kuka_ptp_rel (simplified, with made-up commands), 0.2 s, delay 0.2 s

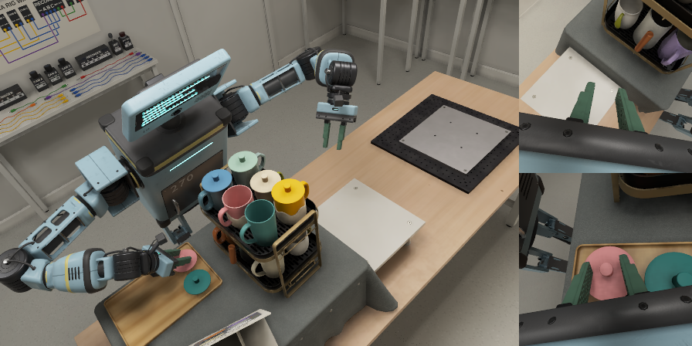R joints 94 82 -79 135 -59 60 -59, 303 -208 255, -13 69 -71, 98 19 0, 40. L joints 143 70 -97 102 -57 79 -29, 477 309 453, 24 -52 -82, -91 -42 0, 31. Torso joints 451. Base. Camera 1081 -349 1237, -61 38 -69, 65 74 -16

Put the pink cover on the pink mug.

R: PTP_REL {A1 0.02, A2 -0.12, A3 0.03, A4 -0.13, A5 0.09, A6 0.06, A7 0.00}
R: GRIP(0.0)
L: PTP_REL {A1 -0.02, A2 -0.04, A3 -0.01, A4 -0.05, A5 0.00, A6 -0.01, A7 -0.02}
